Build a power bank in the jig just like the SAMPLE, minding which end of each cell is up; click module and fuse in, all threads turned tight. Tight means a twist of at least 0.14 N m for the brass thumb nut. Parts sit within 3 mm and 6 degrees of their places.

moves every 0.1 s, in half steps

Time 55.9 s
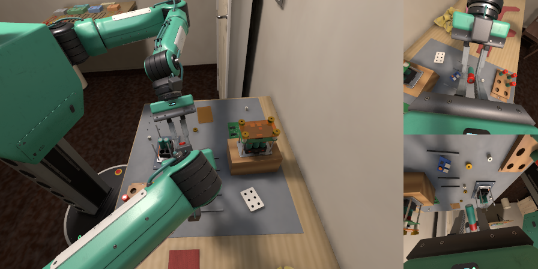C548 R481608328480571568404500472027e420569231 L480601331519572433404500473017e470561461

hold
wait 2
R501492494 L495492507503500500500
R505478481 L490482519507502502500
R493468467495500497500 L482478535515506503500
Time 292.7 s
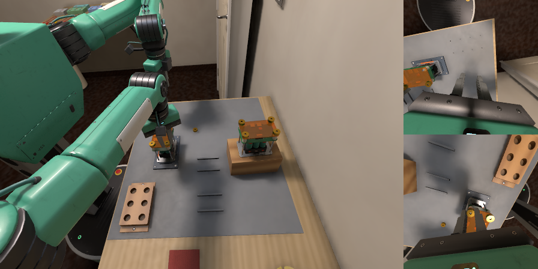C548 R462621350499600500410499457018e439556261 L456607409500600500533500594028e438554500

R499498498500522500500
R499498498502514499500
hold
hold
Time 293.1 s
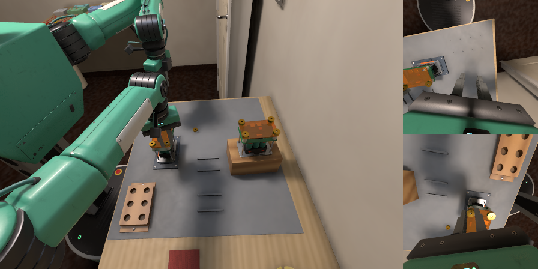C548 R462621350500600500406500467018e439556260 L456607409500600500533500594028e438554500

R499498498500502500510 L503488495500484500505
R499496498500502500509 L510480490500464500500
R497480497 L522484477500444500500
R495460491 L536492465502428499500
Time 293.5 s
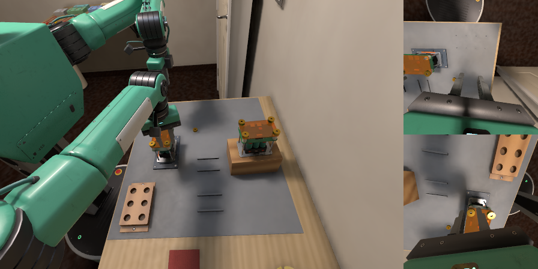C548 R463619349499600500405499468027e439555260 L459604406500600500508500600033e441553498

R491444466 L544502462502420499500e541482462
R486438439500498500500 L542512463500418500500
R482448417 L539518463500418500500
R481462407 L538526464502418499500
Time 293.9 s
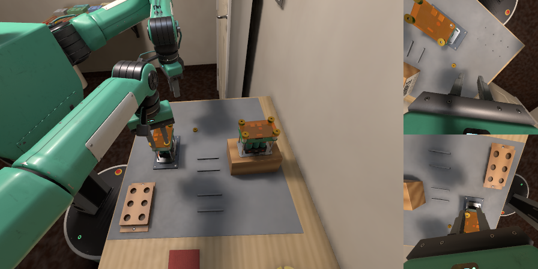C548 R460607338500600500406500467027e432549249 L469607398500600500449500586033e450551489

R480474403500500500500 L538532467502418499500
R479478401e438492421 L534536469500420500500e529504466
R479484401500498500500e433494423 L530538473500420500500e526504469
R478488400 L528540474500418497500e524510473
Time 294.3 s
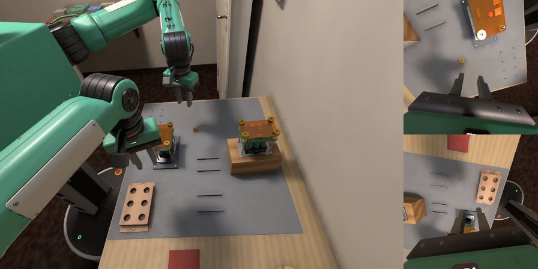C548 R456603316500600501406500466027e418547231 L477615392499600500408499540033e456552482

R478496400 L524546478500418497500e523516471
R480500400 L520550481500418500500e521520472
R481508407 L516554485500418500500e518520478
R483516419497498500500 L512554490499420498500
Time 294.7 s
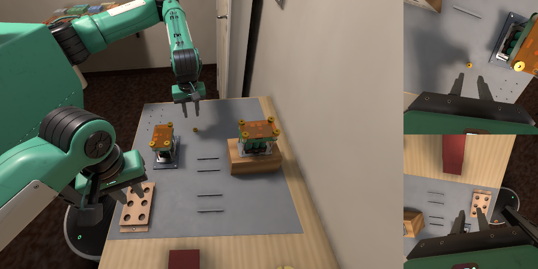C548 R452603295500600501406500466027e401550217 L482626387499600500402499478033e461556477

R487518443 L508552494499424498500
R492518471 L505550496500430500500
R497512490 L502542499500454500500
L498530501499480498500
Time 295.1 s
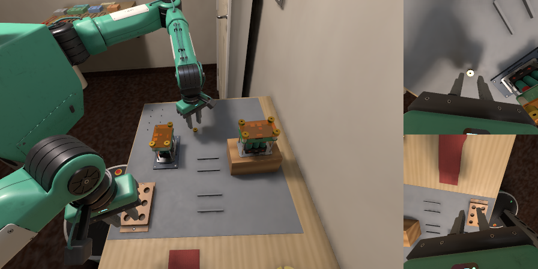C548 R451607287500600500406500465027e395553212 L483637386499600500424499435033e462561475

L497514503
hold
hold
R498498501
hold
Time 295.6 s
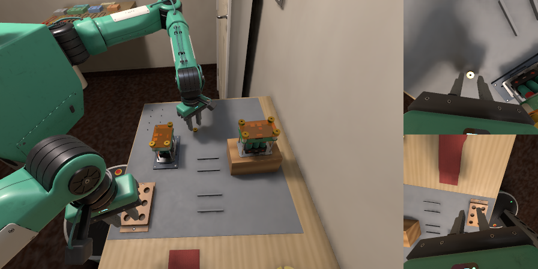C548 R451607287500600500406500465027e395553212 L483639386500600499426499433033e462562475

hold
R498498501
L498498501
R498498501
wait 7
L498514501
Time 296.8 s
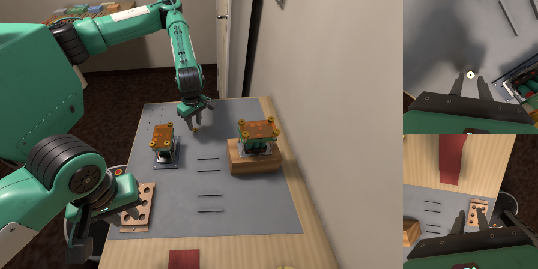C548 R451607287500600500406500465027e395553212 L483639386500600499426499433033e462562475

L498526501502502499500
L496526501e507508489
L497518500e505502493
hold
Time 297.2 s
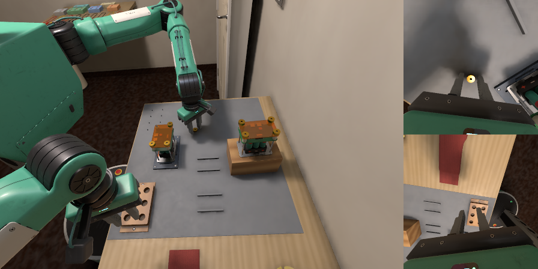C548 R451607287500600500406500465027e395553212 L483645386500600500425500434033e463564474

L497502500
L497498500500500500467
R498498501
hold
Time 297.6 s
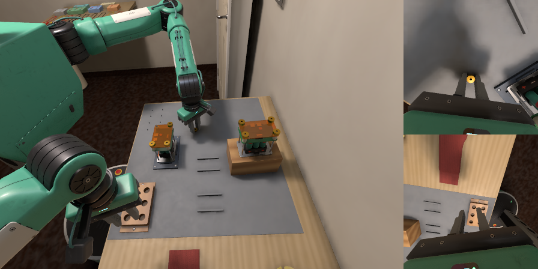C548 R451607287500600500406500465027e395553212 L483645386500600500425500434019e463564474

hold
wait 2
L497478500500492500500
L496456498500478500500
L489432496500454500500
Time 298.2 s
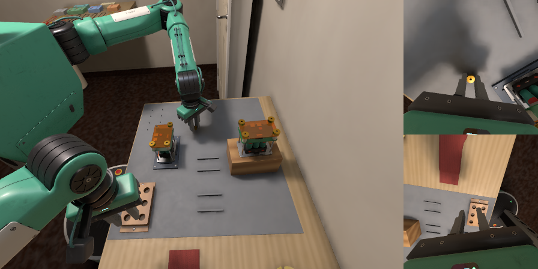C548 R451607287500600500406500465027e395553213 L483640386500600500430500428019e463562474

L478416492500432500500
L465412485500420500500e499462498
L454418478500418500500e502460493
L442428473500418500500e506462485
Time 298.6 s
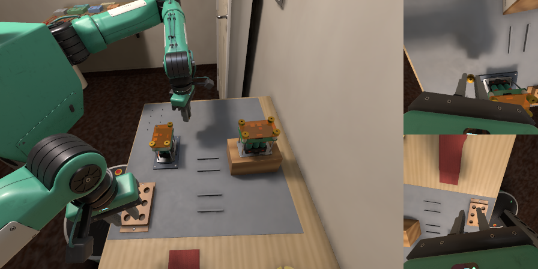C548 R451607287500600500406500465027e395553213 L476622383501600500480500402019e462554475

L432438470498418501500e508468478
L424452467498420501500e512468470
L418466463500420500500
L421486463500422500500
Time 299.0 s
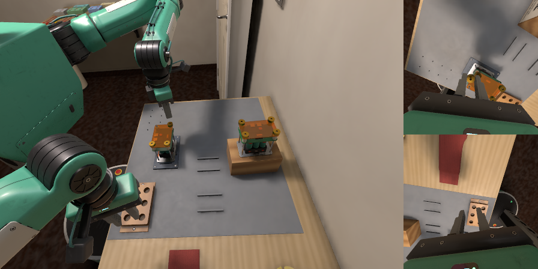C548 R451607287500600500406500465027e395553213 L462612377501600499533499406019e464547468

L431504469500430500500
L455520483498454501500
L482526494498478501500
L496516501
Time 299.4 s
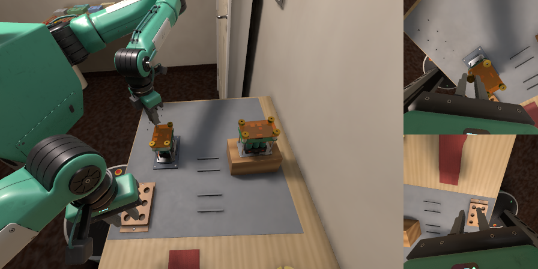C548 R451607287500600500406500465027e395553213 L450615371501600500570499429019e468547462

L498504501500498500500
hold
hold
hold
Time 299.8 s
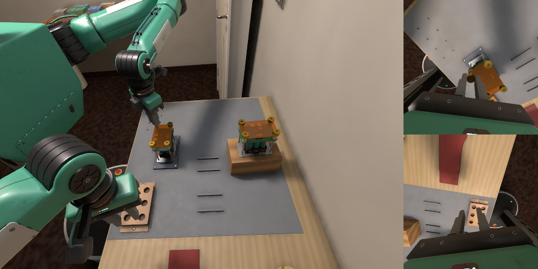C548 R451607287500600500406500465027e395553213 L450616371501600500571499429019e468547462

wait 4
L498500501
L500504503
L500508503
L500510503
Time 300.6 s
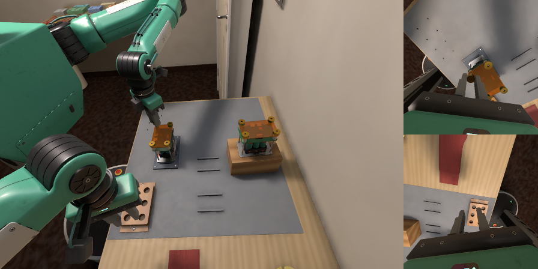C548 R451607287500600500406500465027e395553213 L450617372501600500571499429019e468548462

L498508501e501500502
L498508501
L498508501
L498510501
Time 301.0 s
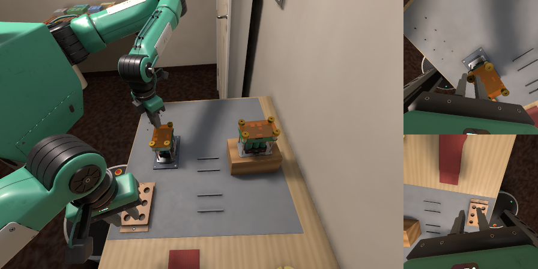C548 R451607287500600500406500465027e395553213 L450619372501600500571499429019e468549462

L498498501
hold
hold
hold
hold
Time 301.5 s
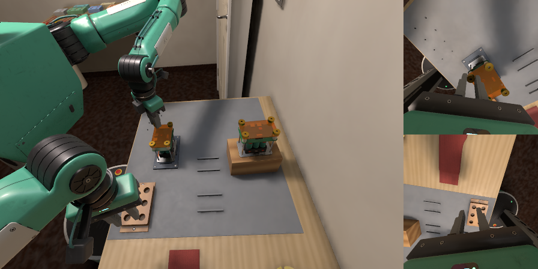C548 R451607287500600500406500465027e395553213 L450619372501600500571499429019e468549462

hold
L498498501500542500500
L498498501500586500500
L498498501500602500500e500502500
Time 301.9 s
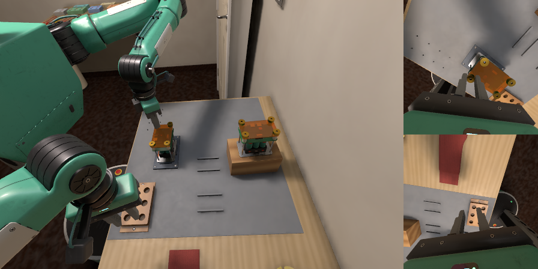C548 R451607287500600500406500465027e395553213 L450619372501600500536499407019e468550462

L498498501502604499500
L498498501502604499500
L498498501500604500500e500504500
L498498501500604500500
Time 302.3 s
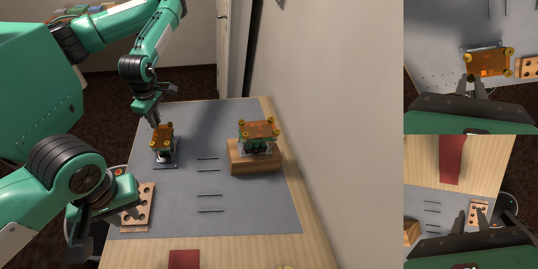C548 R451607287500600500406500465027e395553213 L450619372501600499459500409019e468550462

L498498501502604499500
L498498501502604499500e502504499
L498498501502604499500
L498498501502604499500
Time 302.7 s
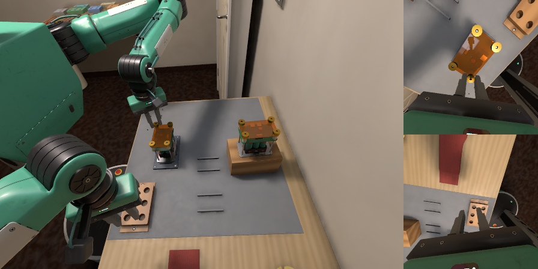C548 R451607287500600500406500465027e395553213 L450619372501600499406501466019e468551462

L498498501502602499500e501500494
L498498501502602499500
L498498501502604499500
L498498501502604499500e502502499
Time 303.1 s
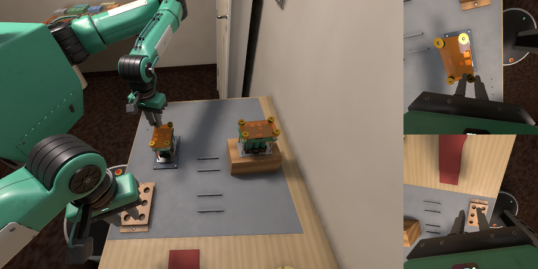C548 R451607287500600500406500465027e395553213 L450619372501600500409501542019e468552462

L498498501502604499500
L498498501502604499500e501500502
L498498501500604500500
L498498501500604500500
